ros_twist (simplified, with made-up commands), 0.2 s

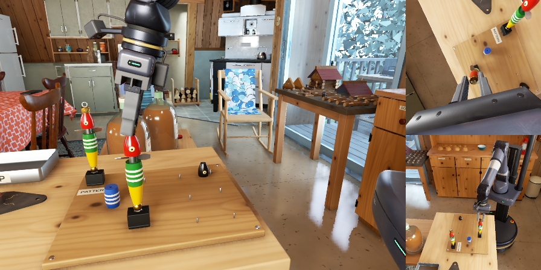R 596 79 199, 23 9 -97, 36 -93 0, 25. Camera 355 448 320, 27 -91 -31, -96 -29 0

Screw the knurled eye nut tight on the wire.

twist: {linear: {x: -0.002, y: 0.001, z: -0.001}, angular: {x: -0.23, y: 0.65, z: 0.00}}
gripper: {position: 0.025}
